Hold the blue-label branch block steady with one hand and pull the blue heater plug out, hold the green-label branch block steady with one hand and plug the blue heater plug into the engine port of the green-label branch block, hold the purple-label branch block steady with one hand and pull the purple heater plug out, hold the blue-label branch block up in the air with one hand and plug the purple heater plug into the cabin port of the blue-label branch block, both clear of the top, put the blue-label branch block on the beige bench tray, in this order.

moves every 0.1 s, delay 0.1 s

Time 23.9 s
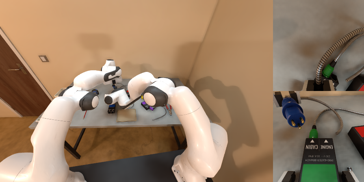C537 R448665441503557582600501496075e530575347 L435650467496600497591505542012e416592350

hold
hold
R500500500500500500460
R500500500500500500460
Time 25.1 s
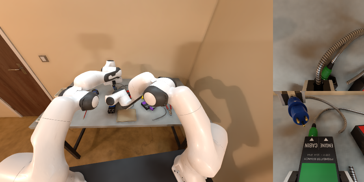C537 R447666439494557582600500507060e532573347 L435652467496600497591505542012e416592350

R499500491500485500500 L500508500
R499500491500484500500 L501508500
R499500491500484500500 L500508500
R499500491500484500500 L500509500
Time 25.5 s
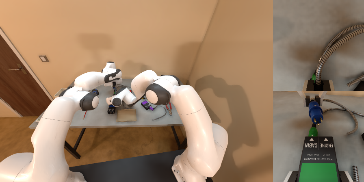C537 R447666434474557578595501531060e534570347 L435655467496600497591505542012e416593350

R499500492500487499500 L500510500
R499500495500492499500 L500513500
L500516500
R499500499500499500500 L500517501
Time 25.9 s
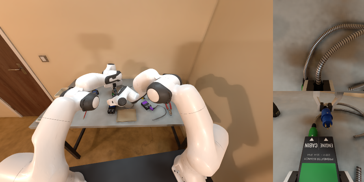C537 R446666432465557574590500543060e536569348 L435661467496600497591504542012e416595351

L500516500
L500515500
R500500500 L500511500
hold
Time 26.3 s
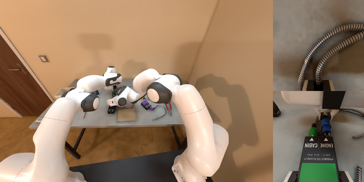C537 R446666432464557574590500544060e536569348 L435667467497600497591505542012e416597351

hold
hold
hold
L499500498501500500500
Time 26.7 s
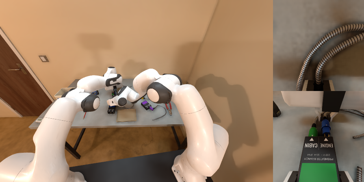C537 R446666432464557574590500544060e536569348 L435667467497600497591504542012e416597351

L499500496502500500500
L500499495502500500500
L501500494e504486495
L502499494
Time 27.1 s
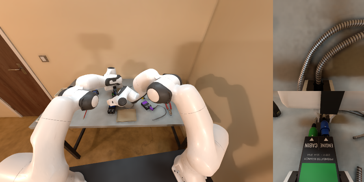C537 R446666432464557574590500544060e536569348 L435668465497600499591503542012e417590349

R500500501 L503499494
R499499504 L505501492
R500498507501500501500 L509504490498501500500
R500497509 L511505489498501499500
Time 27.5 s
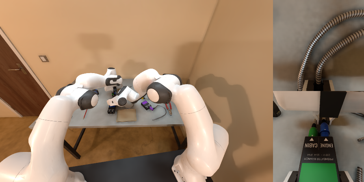C537 R446666432464557574590500544060e536570348 L436667463496600499591504542012e418586348

R499497509 L510505490
R499497510502499500500 L510504488
L512505487
R499496513 L513504486497501499500
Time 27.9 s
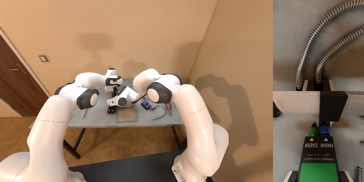C537 R446666432464557574590500544060e536570348 L437668461497600500591503542012e418583347

R499496513503500501500 L514505485
R499496513503500501500
L512505489
R498496514
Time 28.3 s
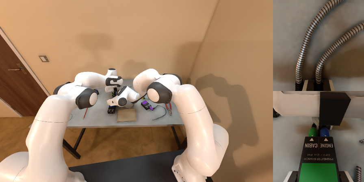C537 R446666432464557574590501543060e536569348 L438667459497600499591503542013e418582346

hold
R498496513 L510505491
R499497509502499500500 L507503494498500499500
R499499505501499501500 L504502497
R499500501500499501500 L500500500500500500500
R499501497499499500500 L497499502
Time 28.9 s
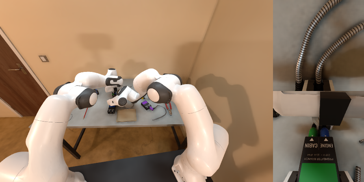C537 R447666432464557574590501543060e536569348 L438667459497600499591503542013e418582346

R499501496 L496498502
L497498503
R500501498500500500500 L499499501
R500500500 L501500500
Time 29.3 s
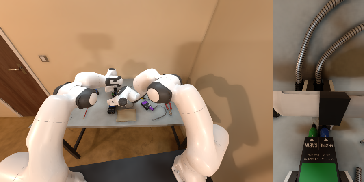C537 R446666432464557574590501544060e536569348 L438667459497600499591503542013e418582346

hold
hold
hold
hold
L501500500500500500510
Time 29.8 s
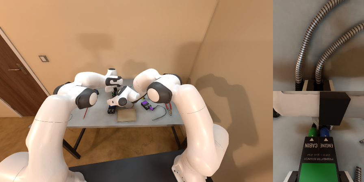C537 R447666432464557574590501543060e536569348 L438667459497600499591503542013e418582346

L501500500500500500505
hold
hold
R499500500 L500500500
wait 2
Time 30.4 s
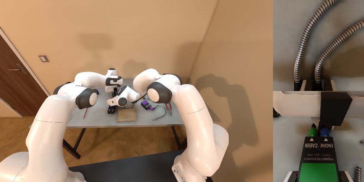C537 R446666432464557574590501544060e536570348 L438667459497600499591503542018e418582346

L499499502
L499497503
L498493504
L498488505
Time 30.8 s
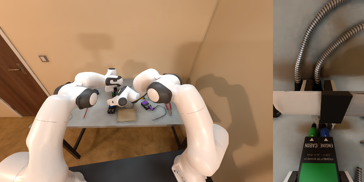C537 R446666432464557574590501544060e536570348 L438666460497600499591503542018e418583347

L497485506
R500500501 L497485505
R500500505500502500500 L497484505
R500500510500504500500 L498483504
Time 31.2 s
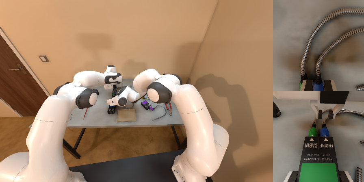C537 R446666433464557574590501543060e536570349 L436659462497600499591503542018e417583347

R500500514500507500500 L498480504
R500500515500510500500 L497477504
R500500513500512500500 L496477502
R501500511500515500500 L497480501
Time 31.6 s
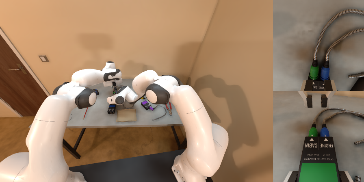C537 R446666439475558578595501530060e534573349 L435650464497600499591503542018e416582347

R502500509501516500500 L498481500
R501500508501516500500 L498481500
R501500506500513500500 L498484499
R500500505500510500500 L499488499
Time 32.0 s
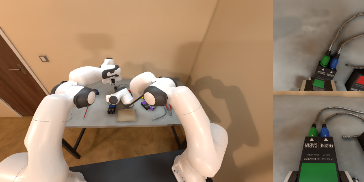C537 R446666443493558582600501508060e531575349 L434642464497600499591503542018e416580346

R502500503500506500500 L499493500
hold
R501500500500501500500
hold
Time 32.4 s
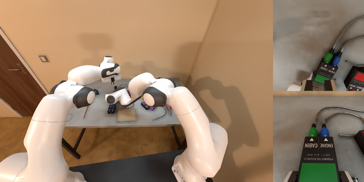C537 R447666444497557582600501503060e531576349 L434640464497600499591503542018e415580346

hold
R500500500500500500512
hold
hold
hold
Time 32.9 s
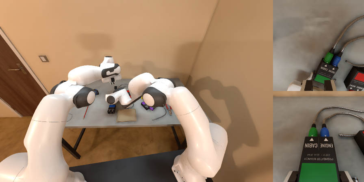C537 R447666444497557582600501503062e530576349 L434640464497600499591503542018e415580346

hold
hold
R500499500
R500495499
R501490499
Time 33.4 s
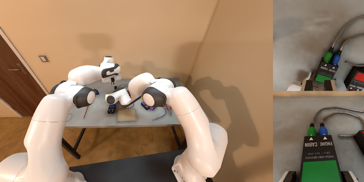C537 R447666444497557582600501503072e531576348 L434640464497600499591503542018e415580346

R505484499498500500500 L500501497
R511481499497500500500 L499502493501499501500
R520480500495499500500 L499503487503499501500
R527482500492498500503 L499504482504499501519
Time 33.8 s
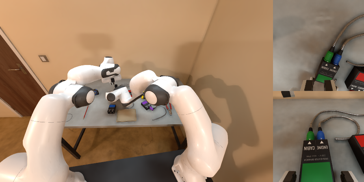C537 R450658443497559580600501503072e535569347 L434641462496600500590503543018e415574343

R537486503490497500500 L498506475504498502500
R544491504488496499500 L498508470505498503500e504464472
R550496505486496499500 L497509466506498503500
R551498506485496499500 L497510465506498503500
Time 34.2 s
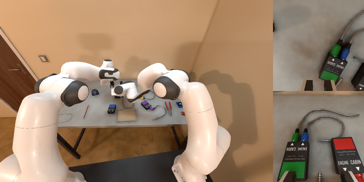C537 R467653444494571570600501508075e548559347 L433644450493599507589503545021e416559331

R549499506485496499500 L498510464507498503500
R547498505485496498500 L503509464507498504500
R542497503485495498500 L508508465508498504500
R535498502485494498500 L514507466508498505500
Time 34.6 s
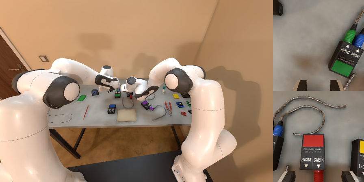C537 R488652446492585553599500515075e562554348 L433648435488597519587502549037e416548319

R529498502485494497500 L522506466509498506500
R523496501485493496500 L529504467511498507500
R518495499484492496500 L534504468512498508500
R515495498484491496500 L537503468512499508500
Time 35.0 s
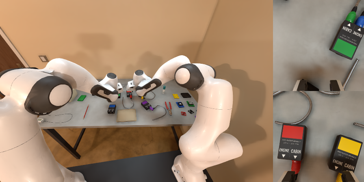C537 R500651446492595531597500526075e572553350 L444650420478592533585502552037e420543309

R515496498485491495500 L539502468512499508500
R515495498486492494500 L538502469513499507500
R513495496487492495500 L540502472512499507500
R512497493488493495500 L542501476510499507500
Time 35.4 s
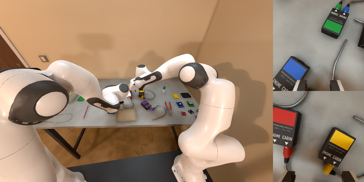C537 R506648445496600509592500539075e575554352 L461651406468580550584500554037e425542302

R512499490491494495500 L545500482508499506500
R510501486494495497500 L546501488506499504500e526509498
R509503482497496498500 L548501494504499503500
R508504479499497499500 L550500498503500503500
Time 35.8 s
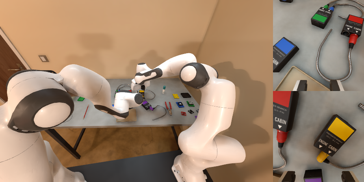C537 R511648440501600497588501547075e576553350 L481651399461571558583501555037e436545302

R505505477 L551500501503500502500
R507505477500498500500 L552500502503500501500
R507505477500497500500 L552500503
R506505476500497500500 L551499503502501501500
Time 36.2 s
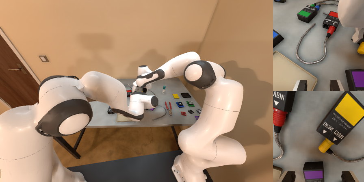C537 R514651430501600496586501551075e578548344 L503651399458568560583501556037e448554304

R505505476500498500500 L549499503503501501500
R507505479500498500500 L547500503503501501500
R505504482500498500500 L539500503502500501500
R504503485 L532500502502500501500
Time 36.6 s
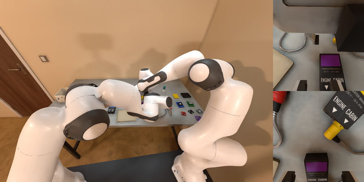C537 R517653420501600497584501554075e577543337 L524651400457566562583501556037e459566307

R502502490500499500500 L522500502
R501502494 L514501502
R501501497 L506500502
hold
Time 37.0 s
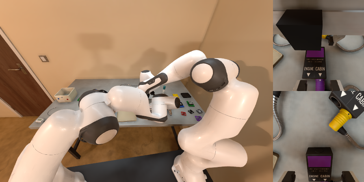C537 R518654416501600497584501555075e577542334 L533651401456565563583501557037e463572308

hold
L500500500
R500501500 L500501500
R500506500 L501505500
R500512501500499499500 L501512499
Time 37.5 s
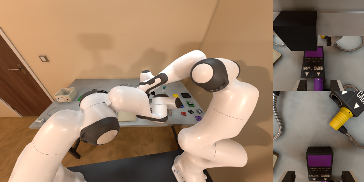C537 R518654416501600497584500555075e577542335 L533651401457565563583500556037e463572308

R501520501 L501521499501501500500
R501525501 L500526499
R501524501501499500500 L500525500
R501519500 L499519501
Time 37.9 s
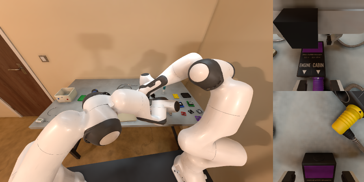C537 R518663416502600497583500556075e578546342 L533661400457564564583500555037e465576309

R500512499 L499512501e504506499
R500508500 L500508501
L501504500
R499501500 L499501500
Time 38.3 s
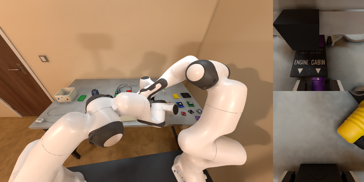C537 R518668416502600497583499556075e578548344 L533666401457564564583500555036e466578309

hold
R500500500500500500460 L500500500500500500463
R500500500500500500460
R500500500500500500460
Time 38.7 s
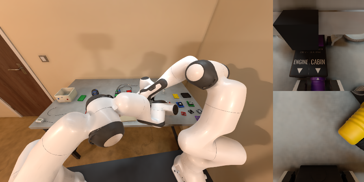C537 R518668416502600498583499556075e578548344 L533666401458564564583500555036e466578309

hold
R500500500500500500460
R500500499499500500490
R500500500500500500490
R500500500500500500490
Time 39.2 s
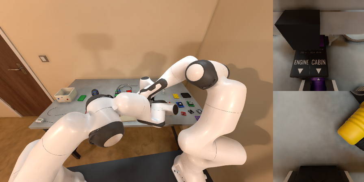C537 R518668416503600498583499556060e578548344 L533666401457564564583500556021e466578309

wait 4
R498499502 L503500497
R497498504501499501500 L507499492499501499500
R496496505 L513499485
R495495507 L518498479499502498500
R494495508502498501500 L518498479
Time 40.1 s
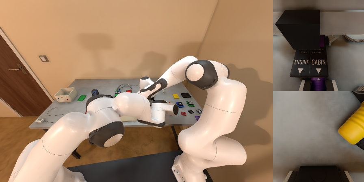C537 R518668416503600497583499556060e578548344 L533665400457564564583500556021e466578309

L517498481498503498500
hold
R495496508
L513499486
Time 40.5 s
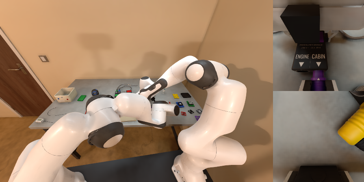C537 R518668417503600498582499557060e578548344 L535665399458564564583500555021e466578308

hold
L511499488
R499499500 L503499495500500500500
R501501498499501500500 L501501497500499501500
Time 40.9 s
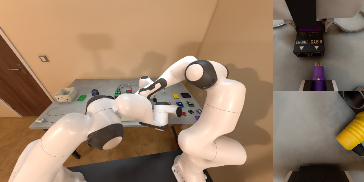C537 R517667418502600499582499558060e578548345 L538665394459566564584499554021e467578307

R503502496 L502501494501499501500
R504502496499501500500 L503501494
R503501496499501499500 L502501495501499501500
hold
